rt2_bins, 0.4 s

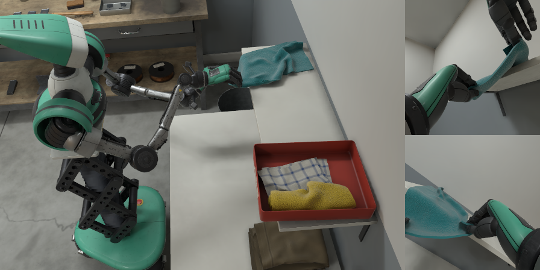R 644 37 1216, 72 9 -69, 68 10 72, 0, tips 15 38 125, 21 49 125, 4 48 126, -13 47 121, -27 49 109. L 616 173 1139, 98 17 -12, -7 -25 -97, 0, tips 17 -38 126, 23 -52 126, 3 -48 126, -12 -47 122, -28 -49 109. Base. Camera 482 -1159 2241, 0 67 -74, 100 -7 -6

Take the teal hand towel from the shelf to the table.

0 129 128 127 127 127 134 255 128 128 128 128 128 128 128 128 128 128 128 128 128 128 128 117 135 144 138 160 110 255 128 128 128 128 128 128 128 128 128 128 128 128 128 128 128 128 128 128
